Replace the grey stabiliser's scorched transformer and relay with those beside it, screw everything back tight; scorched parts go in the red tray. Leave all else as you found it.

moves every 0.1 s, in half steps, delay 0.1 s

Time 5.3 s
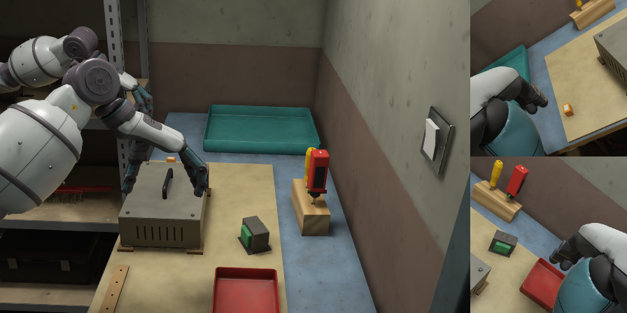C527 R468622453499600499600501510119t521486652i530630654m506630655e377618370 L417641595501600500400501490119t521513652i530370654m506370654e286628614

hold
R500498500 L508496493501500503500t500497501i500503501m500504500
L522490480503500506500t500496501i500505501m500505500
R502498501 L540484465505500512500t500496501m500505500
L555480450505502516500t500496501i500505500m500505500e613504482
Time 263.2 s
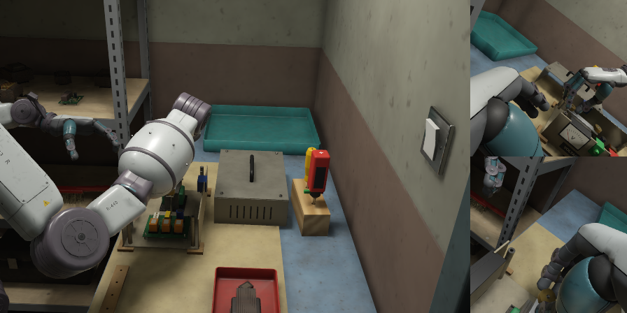C527 R462663543492600497483501599014t522538653i534573654m509573654e429635421 L402654556557539427421500439105t521505653i530379655m506379654e237644570

R500502500502552501500
R498502499502564501500e450534484
R500502500500564500500m497481490
R502502501500564500500t510537485m497479490
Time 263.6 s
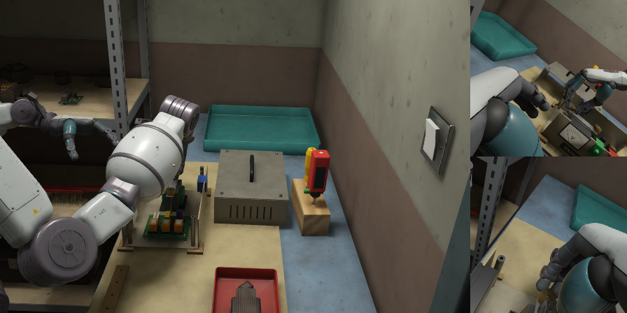C527 R462663543491600500515501599012t517540652i535570654m510574655e423639418 L402654556557539427421500439105t521505653i530379655m506379654e237644570

R503502499500566500500
R505502498498568499500t516537485i497488494m498477488e440544526
R504502497498566499500
R504502497498566499500t518537485m497475487
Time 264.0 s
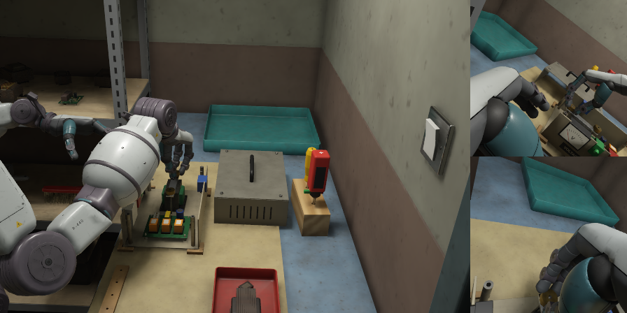C527 R461663543492600504553501585011t512541652i534568653m510576656e411647420 L402654556557539427421500439105t521505653i530379655m506379654e237644570

R503502499498566499500t516536485i496486494m499478489
R503502499498568499500
R502502501498566499500i495483493m497480490
R499502502498556499500
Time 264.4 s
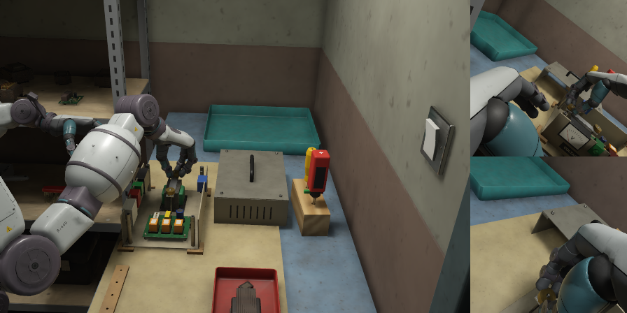C527 R462663543495600508589501545012t519540653i535571654m512573654e399655431 L402654556557539427421500439105t521505653i530379655m506379654e237644570

R501502503498546499500
R502502501498538499500
R503502499498532499500t514537484m501482491
R503502499497528501500e500500525
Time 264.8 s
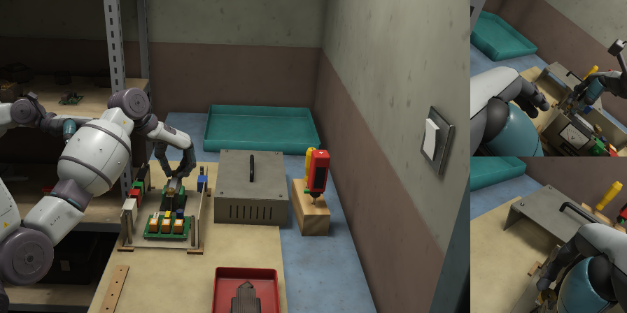C527 R462663543498600509599501511011t518541652i534571654m506572654e391659442 L402654556557539427421500439105t521505653i530379655m506379654e237644570

R503502499497522501500e510496515
R503502499500514500500
R503502499500506500500
hold
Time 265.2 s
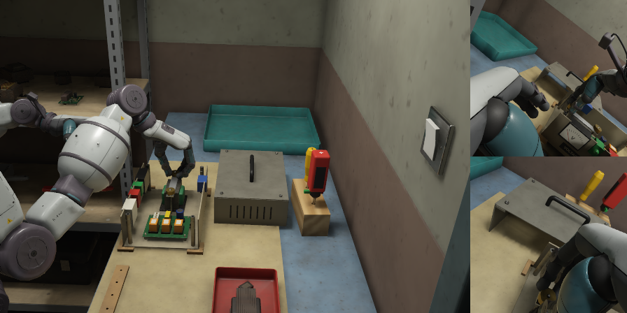C527 R462663543500600508600501497011t518540652i534571654m508573655e391659446 L402654556557539427421500439105t521505653i530379655m506379654e237644570

hold
R503502499499490502500t512529489i496486494m500485492
R503502499499478502500t504510498i499495499m500495498
R503502499502480501500t499500500i500501500m500501500
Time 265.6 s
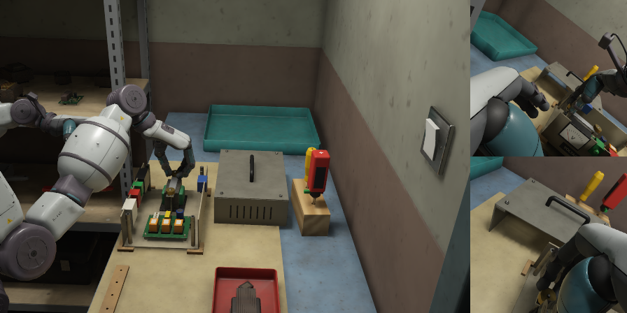C527 R462663543499600508600501500011t519540653i534572654m508572655e392659445 L402654556557539427421500439105t521505653i530379655m506379654e237644570

R503502499502488501500t499500500e512496482
R502500501500494500500t499500499m500502500
Rt500500499i500500499m500502500
R502498501t500498499i500502500m500504500
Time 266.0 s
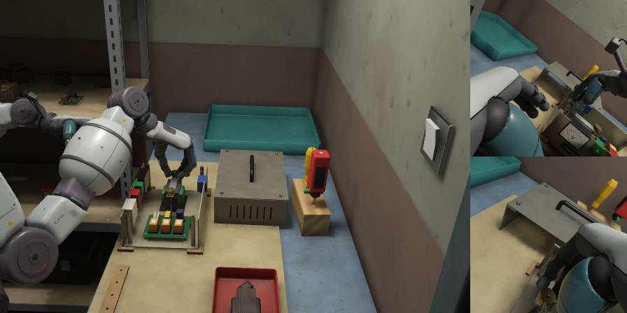C527 R462663543498600508599501511016t518538653i535574654m508574655e394658441 L402654556557539427421500439105t521505653i530379655m506379654e237644570

R501496498502498501500t501495500i500508500m500509500
R500494500502488501500t503492500i499512500m500510500
R500496500500478500500t503494501i499509501
R503496499500466500500t502498501m501503500
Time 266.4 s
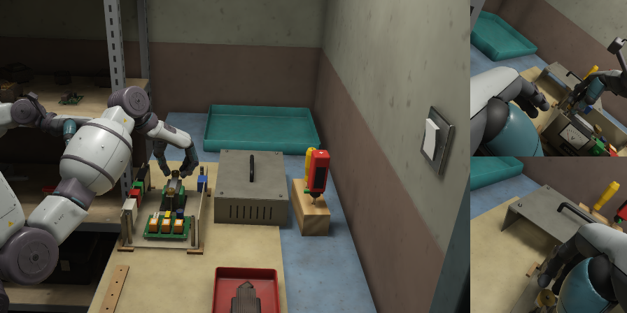C527 R462662543498600508599501512024t518534652i535578654m508580655e395658440 L402654556557539427421500439105t521505653i530379655m506379654e237644570

R502496501500456500500
R500496500500452500500
R500498500502452501500
R500500500502452501500
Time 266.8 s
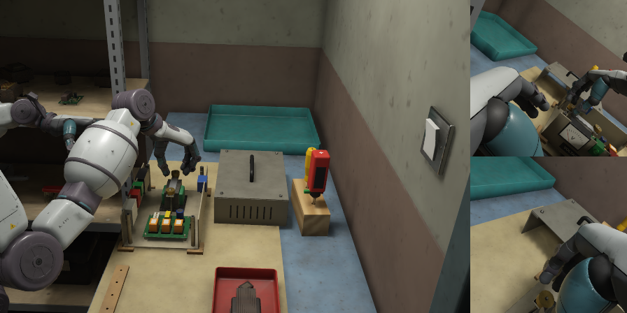C527 R462661543496600506590501543034t521531654i534585655m509585655e401654431 L402654556557539427421500439105t521505653i530379655m506379654e237644570

R500500500502452501500
R502498501502454501500
R502498501502458501500
R500500500502468501500
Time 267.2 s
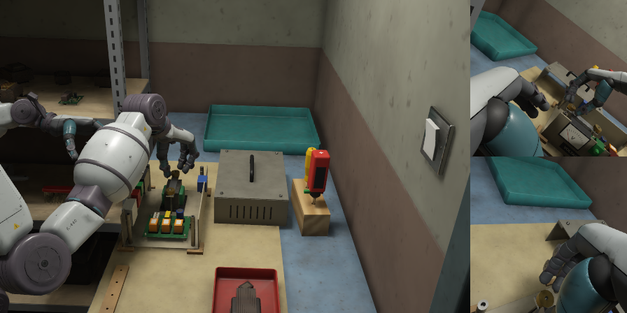C527 R462661543494600505573501569034t521531654i534585655m509585655e409649422 L402654556557539427421500439105t521505653i530379655m506379654e237644570

R500500500501480503500
R500500500501490503500
R500500500
R500500500500500500500
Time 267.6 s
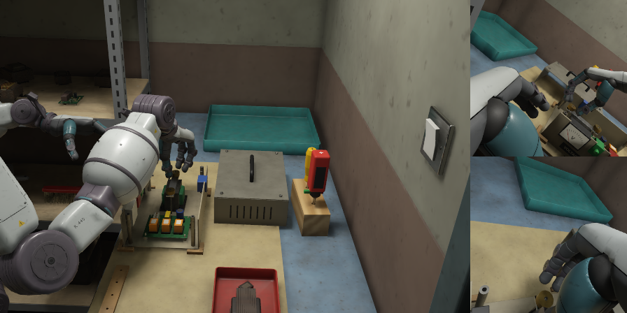C527 R462661543493600504557501582034t521531654i534585655m509585655e414645419 L402654556557539427421500439105t521505653i530379655m506379654e237644570

R500500500
R500502500
R498508499
R498512499t500504500i500497500m500498500
R500510500t500507500i500493500m500494500
